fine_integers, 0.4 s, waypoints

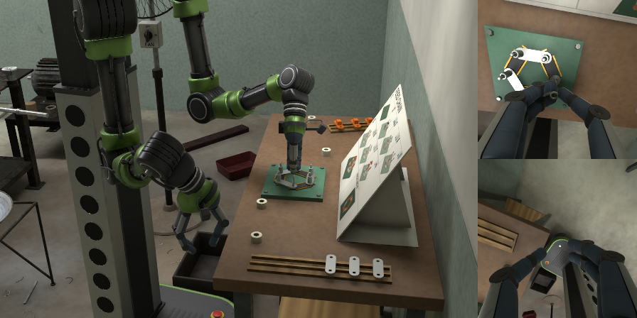R 359 -386 97, 0 0 -100, -77 -64 0, 33, tips 0 -26 145, 12 24 146, -12 24 146. L 444 47 84, -1 1 -100, 22 -97 -1, 0, tips 0 9 146, 12 -10 147, -12 -8 146. Base. Camera 825 -1350 820, -32 84 -44, 94 35 -3
35946,-38613,9713,28452,-13297,51,3261,0,-2553,14544,1151,2412,14616,-1152,2424,14641,44435,4675,8429,-31156,-3549,110,50,0,876,14580,1151,-994,14692,-1151,-772,14633,0,0,0

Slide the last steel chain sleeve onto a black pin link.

36005,-38569,9709,28455,-13297,38,3230,0,-2502,14537,1151,2421,14610,-1152,2405,14632,44449,4660,7699,-31188,-3780,67,0,0,395,14340,1151,-517,14495,-1151,-552,14556,-1,0,-1
